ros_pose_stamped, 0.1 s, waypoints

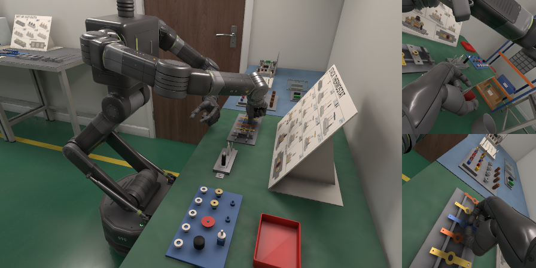R 552 -10 11, 0 0 -100, 5 100 0, 0, tips 17 35 106, 19 55 107, 6 44 70, -10 40 62, -21 39 56. L 368 -152 70, -42 -88 -21, -90 43 0, 19, tips 15 -23 125, 15 -71 125, 6 -44 74, -10 -40 66, -21 -39 60. Base. Camera 628 -962 491, -25 83 -50, 95 30 1
right_pose: {position: {x: 0.5518, y: -0.0103, z: 0.0111}, orientation: {x: 0.026, y: 1.000, z: -0.001, w: 0.002}}
right_gripper: {position: 0.0000}
right_thumb: {thumb_x: 0.0171, thumb_y: 0.0351, thumb_z: 0.1059}
right_index: {index_x: 0.0187, index_y: 0.0551, index_z: 0.1074}
right_middle: {middle_x: 0.0062, middle_y: 0.0437, middle_z: 0.0696}
right_ring: {ring_x: -0.0097, ring_y: 0.0400, ring_z: 0.0619}
right_little: {little_x: -0.0208, little_y: 0.0392, little_z: 0.0559}
left_pose: {position: {x: 0.3679, y: -0.1521, z: 0.0695}, orientation: {x: 0.414, y: -0.657, z: 0.334, w: 0.534}}
left_gripper: {position: 0.0194}
left_thumb: {thumb_x: 0.0147, thumb_y: -0.0229, thumb_z: 0.1247}
left_index: {index_x: 0.0151, index_y: -0.0707, index_z: 0.1253}
left_middle: {middle_x: 0.0065, middle_y: -0.0438, middle_z: 0.0744}
left_ring: {ring_x: -0.0097, ring_y: -0.0402, ring_z: 0.0663}
left_little: {little_x: -0.0215, little_y: -0.0392, little_z: 0.0601}
base: {forward: 0.0000, left: 0.0000, turn_left: 0.000}

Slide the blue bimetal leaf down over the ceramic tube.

right_pose: {position: {x: 0.5518, y: -0.0104, z: 0.0305}, orientation: {x: 0.031, y: 1.000, z: 0.002, w: -0.001}}
right_gripper: {position: 0.0005}
right_thumb: {thumb_x: 0.0173, thumb_y: 0.0373, thumb_z: 0.1050}
right_index: {index_x: 0.0188, index_y: 0.0534, index_z: 0.1067}
right_middle: {middle_x: 0.0061, middle_y: 0.0436, middle_z: 0.0695}
right_ring: {ring_x: -0.0098, ring_y: 0.0401, ring_z: 0.0616}
right_little: {little_x: -0.0209, little_y: 0.0401, little_z: 0.0551}
left_pose: {position: {x: 0.3678, y: -0.1530, z: 0.0694}, orientation: {x: 0.414, y: -0.659, z: 0.332, w: 0.534}}
left_gripper: {position: 0.0198}
left_thumb: {thumb_x: 0.0145, thumb_y: -0.0229, thumb_z: 0.1247}
left_index: {index_x: 0.0144, index_y: -0.0709, index_z: 0.1254}
left_middle: {middle_x: 0.0064, middle_y: -0.0438, middle_z: 0.0751}
left_ring: {ring_x: -0.0097, ring_y: -0.0409, ring_z: 0.0659}
left_little: {little_x: -0.0213, little_y: -0.0392, little_z: 0.0604}
base: {forward: 0.0000, left: -0.0004, turn_left: 0.000}
